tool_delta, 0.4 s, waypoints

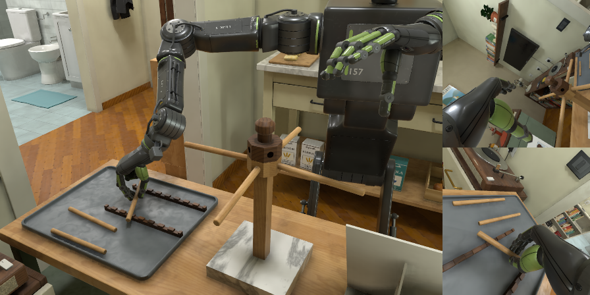R -240 570 839, 0 100 2, -100 0 1, 7, tips 15 34 125, 24 57 126, 6 57 125, -10 41 60, -22 40 55. L 208 205 572, -49 76 -43, 83 56 6, 96, tips 15 12 123, 21 -106 124, 4 -106 125, -13 -107 122, -28 -104 102. Base. Camera 1430, -1 46 89, 100 3 0

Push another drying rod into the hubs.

R501498504500501499493t501507498i499496499m500497499r500500500l500500500 L500500500
